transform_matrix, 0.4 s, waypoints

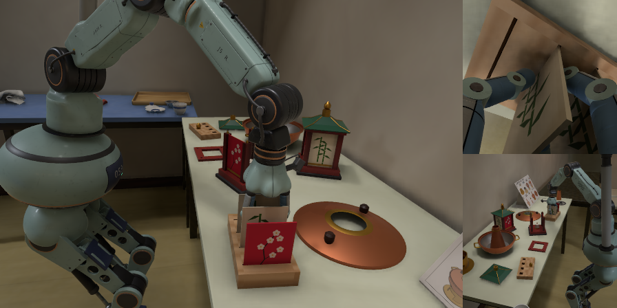R 452 -359 57, 0 5 -100, 4 -100 -5, 12, tips 0 -14 147, 12 7 147, -13 8 146. Base. Camera 336 -851 411, 9 92 -37, 100 -7 5
matrix: 0.999 0.043 0.000 0.452 0.043 -0.998 0.050 -0.359 0.002 -0.050 -0.999 0.057; gripper: 0.012; thumb: 0.000 -0.014 0.147; index: 0.012 0.007 0.147; middle: -0.013 0.008 0.146
base: 0.000 0.000 0.000

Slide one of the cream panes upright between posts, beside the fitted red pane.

gripper: 0.000; thumb: 0.000 -0.008 0.147; index: 0.005 0.003 0.147; middle: -0.009 0.005 0.146
